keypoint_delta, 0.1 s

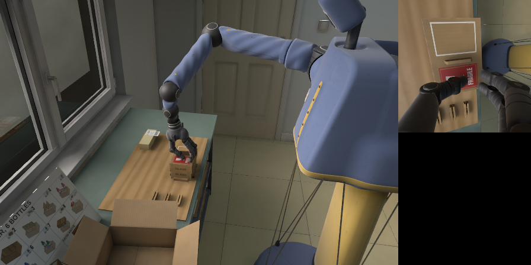R -71 928 1299, 21 98 -3, 93 -21 -30, 24, tips 0 -4 174, 15 42 179, -15 42 180. Base. Camera 1060, 0 52 86, 100 -1 0

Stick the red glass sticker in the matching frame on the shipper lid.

R501497501489501502502500498t500493503i500500500m500501500 B500500500
